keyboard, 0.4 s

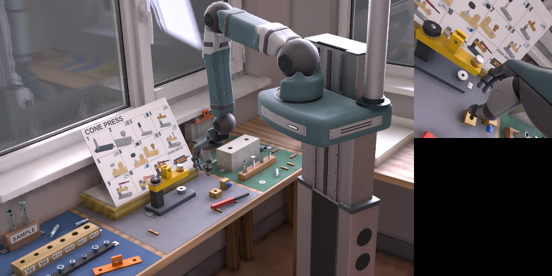R -59 939 1914, 0 100 -2, -61 1 79, 37, tips 15 21 125, 24 73 125, 7 72 125. Base. Camera 1070, -2 39 92, 100 5 0

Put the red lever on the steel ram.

> d62 f51 s29 i1 e4
